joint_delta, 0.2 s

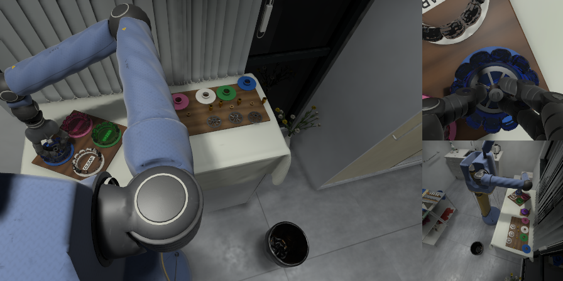R joints 90 -3 -110 102 -67 -3 73, 547 250 947, -3 6 -100, -51 86 7, 16, tips 0 -20 176, 15 19 178, -15 18 178. Torso joints 857. Base. Camera -48 -267 1908, 50 -14 -86, -16 -99 7

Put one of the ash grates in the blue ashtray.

R500500500500500500500505t500496501i500501500m500502500
